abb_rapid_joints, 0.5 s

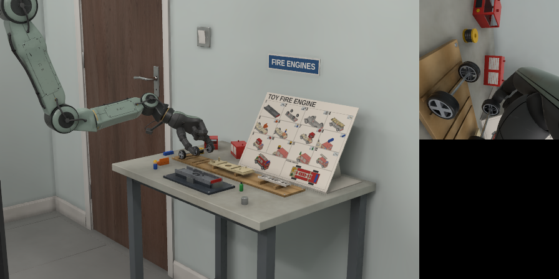R joints 7 13 86 -41 -53 -13, 671 -223 62, 1 -77 -64, 100 0 1, 50, tips 19 10 149, 20 104 150, 8 53 78, -13 50 70. Torso joints 683. Base. Camera -754 -1954 648, 63 74 -24, 76 -65 0
MoveAbsJ [7.2,12.8,85.7,-41.5,-53.2,-13.5], vmax, fine, tool0;
g_MoveTo 49.5;
Set_thumb [19.4,10.1,148.8];
Set_index [20.1,104.5,150.2];
Set_middle [7.8,52.9,77.7];
Set_ring [-13.1,49.6,70.0];
Set_torso [683.0];
Set_base [0.0,0.0,0.0];

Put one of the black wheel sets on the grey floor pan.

MoveAbsJ [9.8,11.3,89.8,-38.4,-53.7,-18.0], vmax, fine, tool0;
g_MoveTo 34.8;
Set_thumb [20.5,26.2,147.7];
Set_index [21.3,87.7,150.0];
Set_middle [7.8,53.8,76.1];
Set_ring [-14.2,52.3,67.3];
